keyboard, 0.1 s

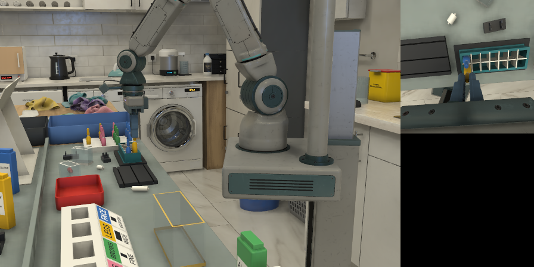R -209 280 1292, -1 100 0, -30 0 95, 8. Base. Camera 381, 0 21 98, 100 1 0

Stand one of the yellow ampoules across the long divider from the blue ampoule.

> f2 x1
